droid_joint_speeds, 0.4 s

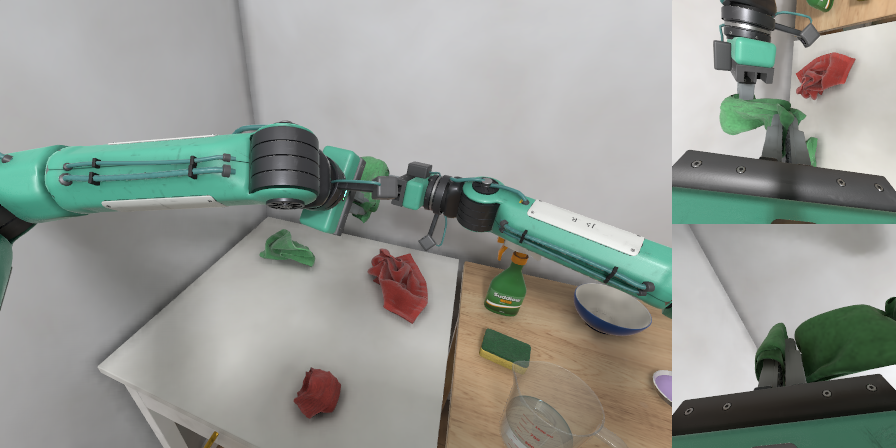R joints 86 29 -84 87 -19 12 -63, 716 76 1149, 34 94 1, -92 33 20, 4. L joints 105 41 -85 123 59 -71 -23, 598 77 1150, 75 -29 -59, -55 22 -81, 5. Torso joints 588. Base. Head 12 32. Camera 144 19 1401, 83 18 -53, 21 -98 0

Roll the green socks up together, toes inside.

[0.01, 0.00, -0.03, 0.00, 0.29, -0.01, 0.40, 0.96, -0.02, 0.04, 0.01, 0.00, 0.00, 0.05, -0.03, 0.96, 0.000, 0.000, 0.000, 0.000, 0.00, 0.00]
